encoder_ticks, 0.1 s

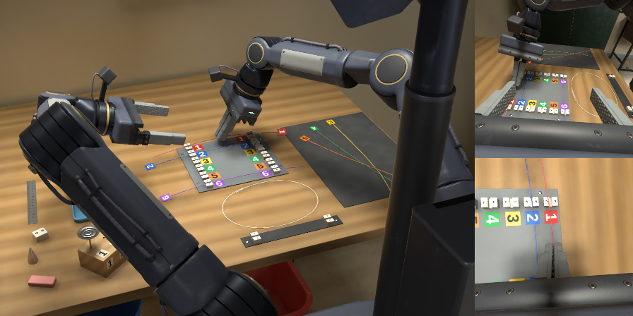R joints -3 63 28 47 -26 63 -69, 677 0 28, 18 41 -89, 98 -1 19, 1. L joints 22 43 17 68 40 82 71, 571 142 140, 0 -95 -31, -100 0 1, 110. Torso joints 328. Base. Camera -548 407 807, 79 -29 -55, -35 -94 -1
2012,2768,2370,2585,1749,2764,1258,1,2295,2542,2241,2824,2507,2975,2861,110,328,0,0,2048

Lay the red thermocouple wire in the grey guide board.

2013,2775,2373,2572,1750,2769,1249,5,2295,2542,2241,2824,2507,2975,2861,110,328,0,0,2048
